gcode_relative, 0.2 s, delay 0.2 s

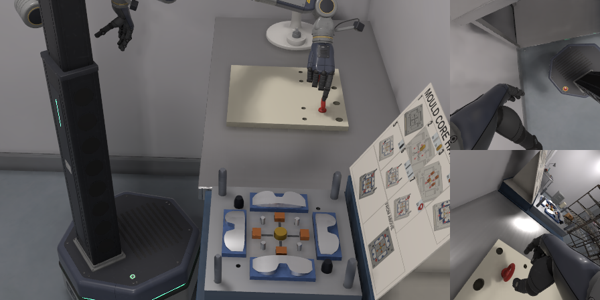R 497 -409 98, -1 0 -100, -60 -80 1, 37, tips 15 11 124, 15 82 125, 6 43 74, -10 41 66, -22 39 60. L 117 258 63, -67 14 -73, -75 -9 66, 96, tips 15 12 123, 21 -106 124, 4 -106 125, -13 -107 122, -28 -104 102. Base. Camera -598 -1546 1087, 43 66 -62, 84 -54 1

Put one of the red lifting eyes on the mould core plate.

T1 G91 G1 X1.0 Y0.3 Z-1.3 A0.0 B0.0 C0.0 S36.8
